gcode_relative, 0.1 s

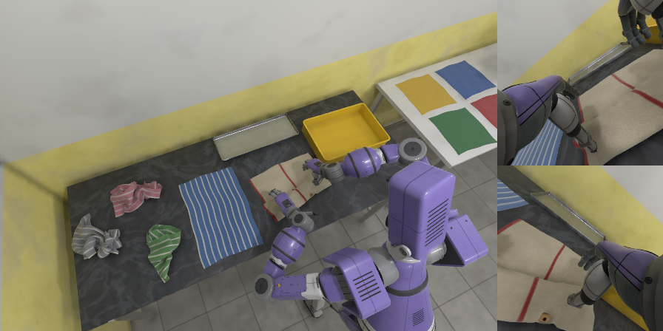R 547 15 114, 0 0 -100, 100 4 0, 64, tips 15 7 124, 21 86 126, 4 86 125, -13 87 121. L 482 206 87, 32 4 -95, -94 -12 -32, 96, tips 15 11 123, 21 -104 125, 4 -104 126, -12 -105 121. Base. Camera 98 532 1308, 45 -19 -87, -38 -92 0

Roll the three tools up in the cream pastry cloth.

T1 G91 G1 X-3.4 Y0.6 Z-0.3 A0.3 B-2.8 C0.4 S63.8
T2 G91 G1 X-2.6 Y0.5 Z-0.3 A0.2 B-0.5 C-0.1 S95.6
